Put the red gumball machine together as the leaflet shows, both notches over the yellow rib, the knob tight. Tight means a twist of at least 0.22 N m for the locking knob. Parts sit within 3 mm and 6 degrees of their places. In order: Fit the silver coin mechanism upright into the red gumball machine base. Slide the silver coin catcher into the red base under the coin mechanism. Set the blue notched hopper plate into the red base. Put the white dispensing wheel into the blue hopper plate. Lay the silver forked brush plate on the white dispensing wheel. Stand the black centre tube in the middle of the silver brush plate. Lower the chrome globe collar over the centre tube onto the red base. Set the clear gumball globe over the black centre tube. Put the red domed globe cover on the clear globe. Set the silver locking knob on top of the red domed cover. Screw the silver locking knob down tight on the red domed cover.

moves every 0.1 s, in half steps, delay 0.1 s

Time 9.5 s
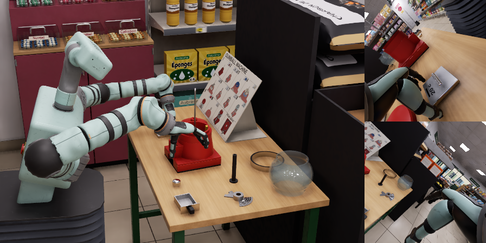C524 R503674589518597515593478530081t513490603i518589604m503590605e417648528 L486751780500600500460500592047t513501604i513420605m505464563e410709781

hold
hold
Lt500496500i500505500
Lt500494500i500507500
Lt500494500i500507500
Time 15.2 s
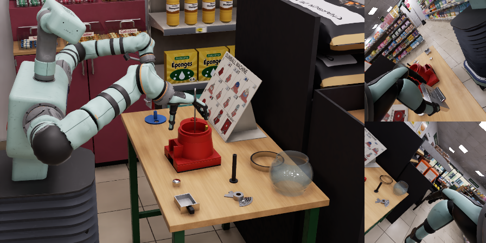C524 R503652588518597515593478530081t513490603i518589604m503590605e425637522 L465700766493600496452500588034t513492605i512429605m506462553e388664784

hold
L500492500
hold
B500497496
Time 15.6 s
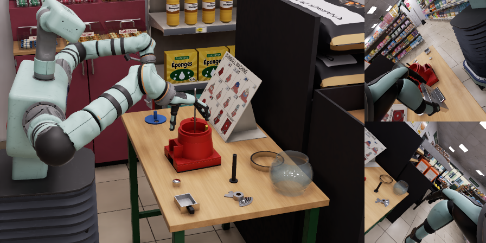C524 R503653589517597515593479530081t513490603i518589604m503590605e426637522 L466701766492600497452499588034t513492605i512429605m506462553e388664784

B500486483
B500471465
B500460451
B500454445
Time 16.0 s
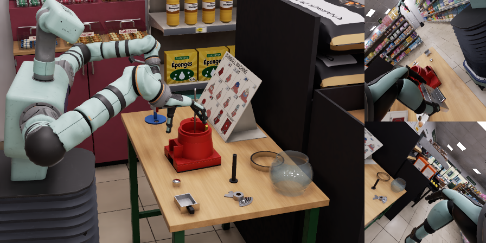C524 R500652578518597513594479525081t513490603i518589604m503590605e419637514 L473702757492600496457500590034t513492605i512429605m506462553e397664777

B500456447
B500465456
B500479474
hold
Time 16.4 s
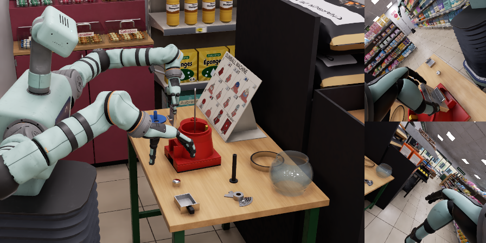C524 R491654536520597513597479509081t513490603i518589604m503590605e400637491 L491700718492600500471498596034t513492605i512429605m506462553e418664755

hold
R502496511498500501500
hold
hold
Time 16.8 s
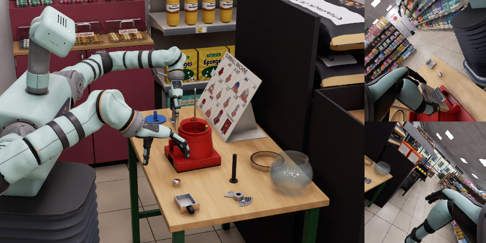C524 R489652537520597510597479508081t513490603i518589604m503590605e399637488 L492701718492600498473500596034t513492605i512429605m506462553e421664752

hold
hold
hold
R497496502
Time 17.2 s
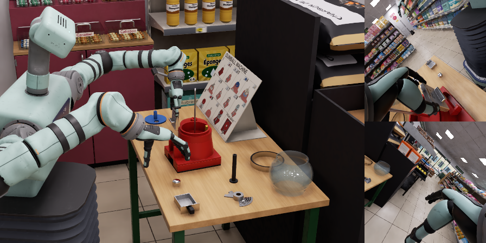C524 R489653535520597511597479508081t513490603i518589604m503590605e399637488 L492701716492600499473499596034t513492605i512429605m506462553e420664752

hold
L494500494501498497500
L487508490501496494500
L484520486502492492500
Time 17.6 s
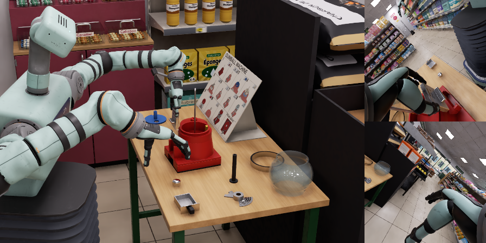C524 R489653536520597511597479508081t513490603i518589604m503590605e399637488 L492701717492600499472499596034t513492605i512429605m506462553e420664752

L492532486503490489500
L500534488501492490500t499487499
L501528494501496494500
L499518498
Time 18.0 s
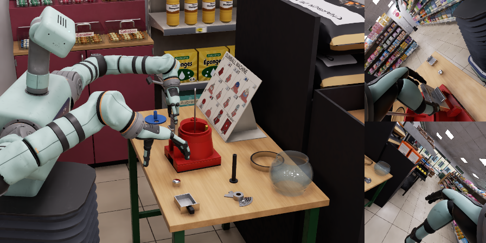C524 R489653536520597511597479508081t513490603i518589604m503590605e399637488 L490708714499600500466500594034t512492605i513429605m506462553e415669753

hold
hold
hold
L498498497503500501500
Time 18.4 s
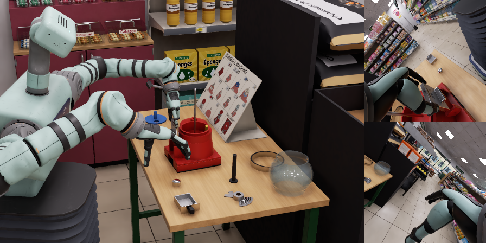C524 R489653536520597511597479508081t513490603i518589604m503590605e399637488 L491711714500600500466500594034t511492604i513429605m506462553e415670753

L496500493507500503500t501487499
L496502490510502505500
L496502490512502504500
L495500489512502504500
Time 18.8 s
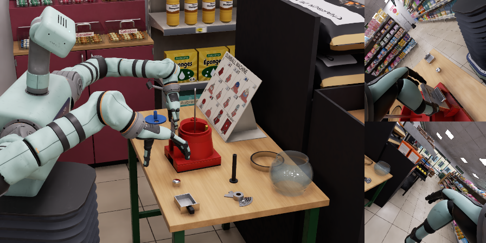C524 R489653536520597511597479508081t513490603i518589604m503590605e399637488 L490712713497600505466495594034t511492604i513429605m506462553e416669753

L494500490513502506500
L496502493512502504500
L497504495
L499506498t502486499
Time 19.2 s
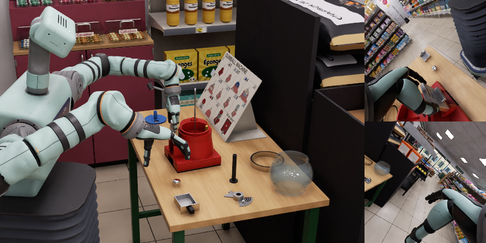C524 R489653535520597511597479508081t513490603i518589604m503590605e399637488 L490713711494599514468484593034t511492604i513429605m506462553e419667752

L501504502
L506500501
L505496497
L500496493
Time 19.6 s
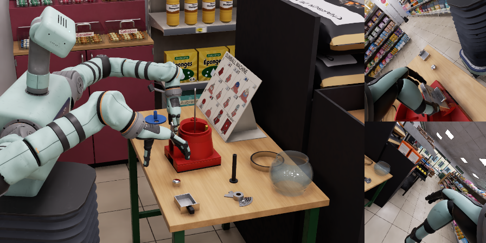C524 R489653536520597511597479508081t513490603i518589604m503590605e399637488 L491715711494599515468484594034t512492605i513429605m506462553e420669752

L499496491
L500498493
L499500498496498498500
L495504503493498497500
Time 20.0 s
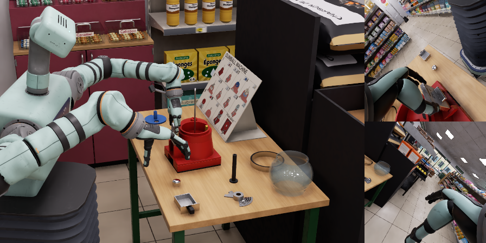C524 R489653535520597511597479508081t513490603i518589604m503590605e399637488 L491715710494599515468484593034t513492605i513429605m506462553e421669751

L494506506491498496500
L494506506491498496500
L494504506491498496500
L494504506491500496500
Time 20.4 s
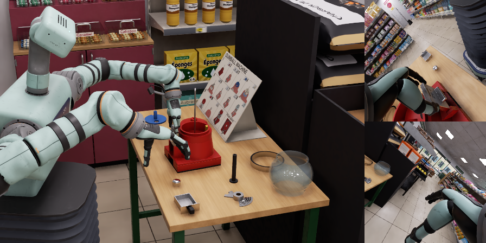C524 R489653536520597511597479508081t513490603i518589604m503590605e399637488 L491717711496600508466491594034t513492605i513429605m506462553e418672752

L493504507489500497500
L493504507488498496500
L494504509491498496500
hold
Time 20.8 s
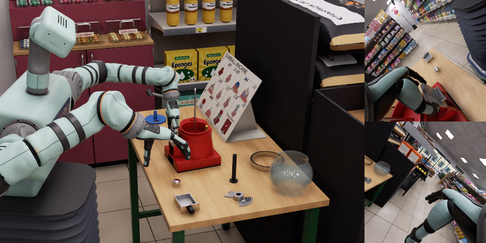C524 R489653535520597511597479508081t513490603i518589604m503590605e399637488 L490719712499600500465499594034t513492605i513429605m506462553e414675752

hold
hold
R497498499
hold
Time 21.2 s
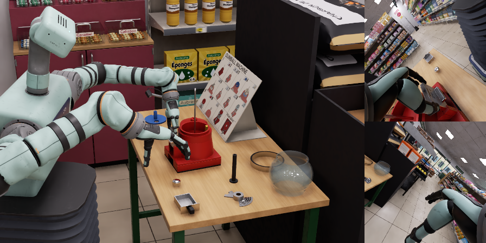C524 R489653535520597511597479508081t513490603i518589604m503590605e399637488 L490720713499600498465501594034t513492605i513429605m506462553e414676752

L500496500
hold
hold
L496508498503500501500
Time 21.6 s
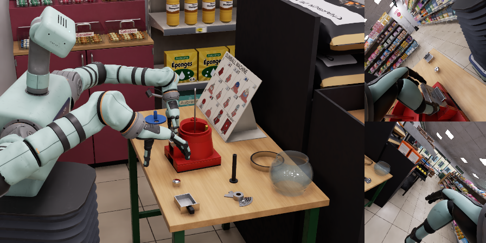C524 R489653536520597511597479508081t513490603i518589604m503590605e399637488 L490720713499600498465501594034t513492605i513429605m506462553e414676752

L496520498
L498524497504498502500
L499522498506498501500
L497518499
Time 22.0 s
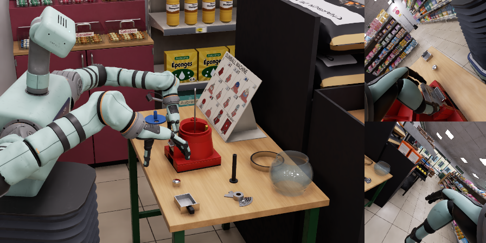C524 R489653536520597511597479508081t513490603i518589604m503590605e399637488 L490725712498600501465499594034t513492605i513429605m506462553e415678752

L497514499
hold
hold
hold
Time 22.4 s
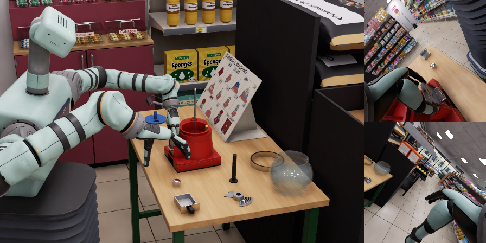C524 R489653536520597511597479508081t513490603i518589604m503590605e399637488 L490728712498600501465498593034t513492605i513428605m506462553e415680751

Lt500490499i501510499
Lt500497500i500503500
L497494499t500501500i500499500
L497490499t500501500i500499500
L497472499t500502500i500499500
L498454497500498500500t500502500i500498500
L502448485501480497500t500506500i500494500m500500501
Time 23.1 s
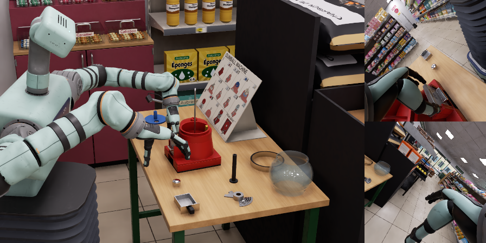C524 R489653536520597511597479508081t513490603i518589604m503590605e399637488 L490724712498600502464498593037t512494605i513426605m506462553e415678752

L507450470503462493500t500508500i500493500m500501505
L514450454504456495500t500506500m500500505
L520452441505458497500m500500505
L520460436503462498500m500500505
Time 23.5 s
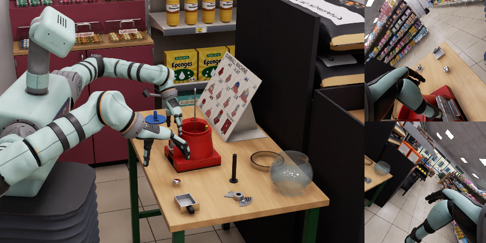C524 R489653536520597511597479508081t513490603i518589604m503590605e399637488 L493713705500600504441496580048t512502605i513420605m506463558e414669753

L520466436503464498500
L520472436503468498500
L517478433505470497500
L519486427505470497500
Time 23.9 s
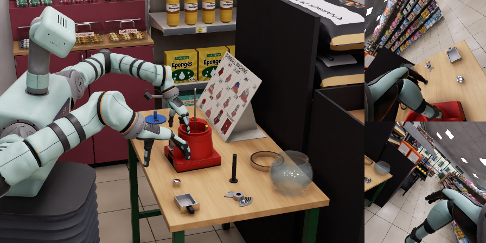C524 R489653535520597511597479508081t513490603i518589604m503590605e399637488 L497708692499600508423494564048t512502605i513419605m506463562e423663751

L520492422507470496500
L521500412510472496500
L521506405510472496500e602546425
L519516401510468496500
